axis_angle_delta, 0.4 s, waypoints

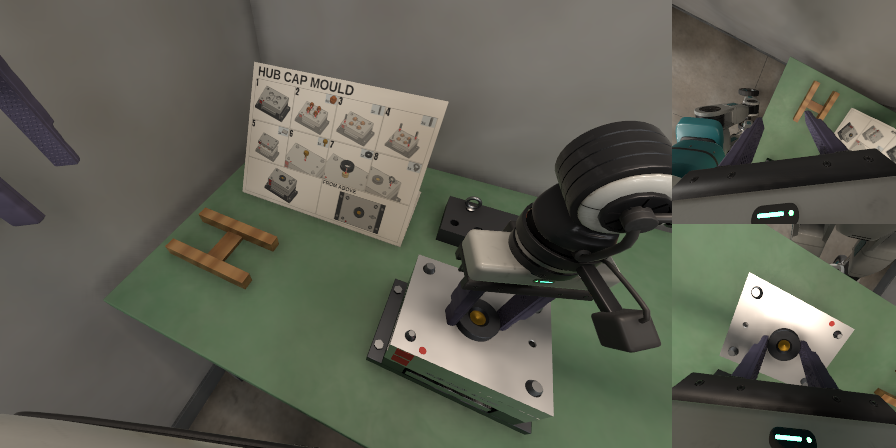R 325 -169 132, 2 0 -100, -1 100 0, 57. L 329 329 329, 0 0 -100, 96 28 0, 77. Base. Head 7 50. Camera 145 9 527, 63 7 -77, 12 -99 0

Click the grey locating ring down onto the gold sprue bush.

right position: -0.1 0.1 0.5; rotation: 0.09 0.73 -0.68 0.7; gripper: 4.7
left position: 0.1 0.0 0.0; rotation: -0.37 0.60 0.71 0.4
base: 0.0 0.0 0.0
head: -0.2 0.0
